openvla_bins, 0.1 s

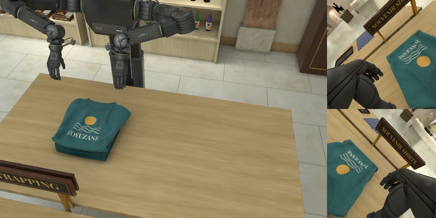R -512 -181 1509, 1 60 80, -15 79 -59, 62, tips 12 2 104, 18 77 105, 3 77 105, -10 77 103, -22 75 92. L -215 -135 1471, 0 60 80, 15 -79 59, 62, tips 12 -2 104, 18 -78 106, 3 -77 106, -11 -77 102, -23 -77 91. Base. Camera 2055, 1 -70 -71

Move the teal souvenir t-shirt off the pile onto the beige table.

128 132 126 126 128 128 214 128 128 128 128 128 128 128 128 128 128 128 128 127 130 127 126 132 126 126 128 128 212 128 128 128 128 128 128 128 128 128 128 128 128 128 128 128 128 128 128
